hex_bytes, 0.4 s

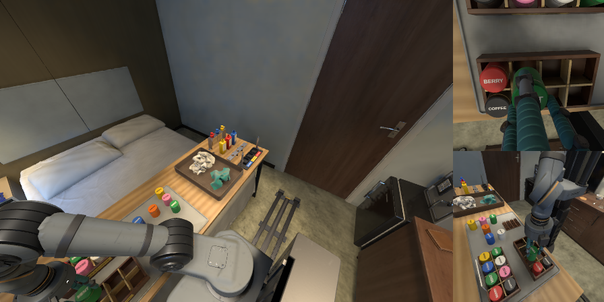R -529 761 87, 0 100 0, -6 0 100, 50. Base. Camera 910, 0 65 76, 100 0 0

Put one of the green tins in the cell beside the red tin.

808800A467E28157FFAEC800800800
